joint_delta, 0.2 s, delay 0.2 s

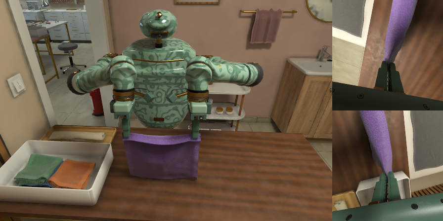R joints 102 13 -68 75 130 -138 18, 575 -67 248, 17 1 -98, 98 4 17, 4. L joints 112 31 -83 85 133 -121 9, 568 161 248, 18 0 -98, -98 -5 -18, 4. Torso joints 295. Base. Camera 1153 99 686, -86 -5 -51, -6 100 0

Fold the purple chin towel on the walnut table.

R537481506445508484496497 L525464512419516471453498 B500500500
